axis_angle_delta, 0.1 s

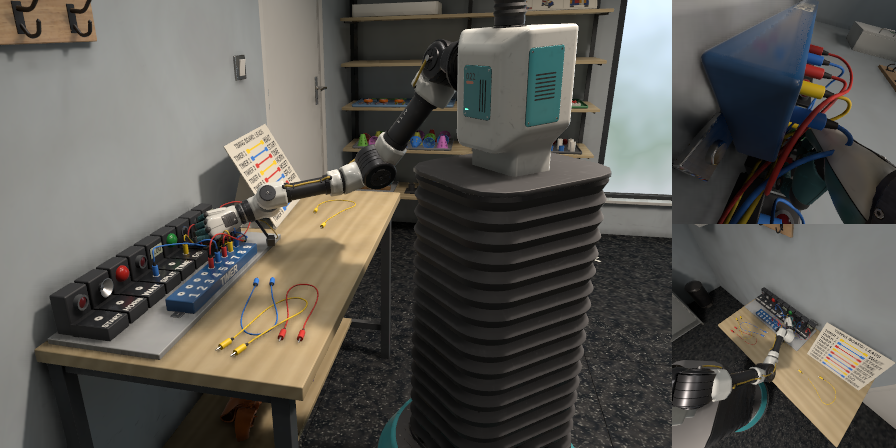R 605 -512 777, 66 -63 -41, 72 69 10, 0, tips 15 36 106, 18 57 108, 7 45 63, -10 44 56, -22 42 51. Base. Camera 843 904 1307, -40 -85 -34, -90 44 -3

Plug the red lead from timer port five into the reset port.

position: -0.4 0.0 -1.1; rotation: -0.09 1.00 0.03 0.8; thumb: 0.6 2.1 -1.4; index: 0.5 -2.1 -1.4; middle: 0.0 0.0 0.0; ring: 0.0 0.0 -0.1; little: 0.0 0.0 0.0
base: 0.0 0.0 0.0
